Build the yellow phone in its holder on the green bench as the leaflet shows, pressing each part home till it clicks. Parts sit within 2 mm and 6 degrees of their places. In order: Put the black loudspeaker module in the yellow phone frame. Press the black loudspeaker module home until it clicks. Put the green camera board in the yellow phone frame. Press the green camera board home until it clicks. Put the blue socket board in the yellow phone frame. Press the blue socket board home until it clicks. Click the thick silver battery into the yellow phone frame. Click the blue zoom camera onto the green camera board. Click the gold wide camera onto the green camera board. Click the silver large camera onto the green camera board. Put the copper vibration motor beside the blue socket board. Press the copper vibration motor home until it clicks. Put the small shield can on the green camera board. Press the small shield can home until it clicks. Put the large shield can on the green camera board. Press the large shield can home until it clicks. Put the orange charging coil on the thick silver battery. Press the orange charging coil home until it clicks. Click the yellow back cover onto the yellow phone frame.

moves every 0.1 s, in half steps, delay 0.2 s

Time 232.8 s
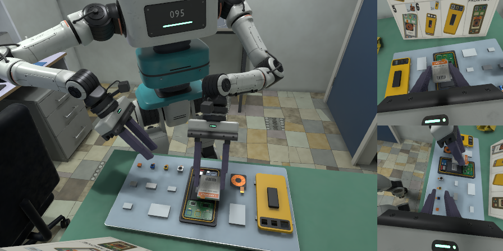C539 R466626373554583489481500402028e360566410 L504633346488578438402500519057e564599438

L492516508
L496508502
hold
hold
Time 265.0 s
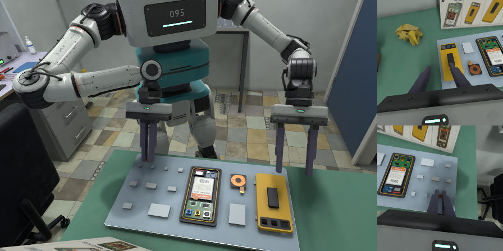C539 R466632371490585448402500519011e402570381 L561626348488579439402501520062e594591457

R594494481e592466483
R596500481e586486493
R592504481
R586506481
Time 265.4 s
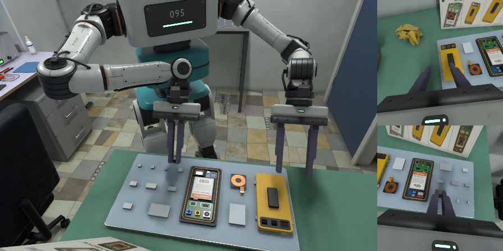C539 R490631365489585449402499519011e424563377 L561626348488579439402501520062e594591457

R576510483
R564514487
R550516489
R536516492
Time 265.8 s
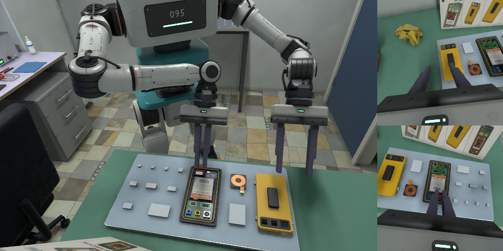C539 R504633362489585449402499519011e439564379 L561626348488579439402501520062e594591457

R522516496
R510514498
R504508498
hold
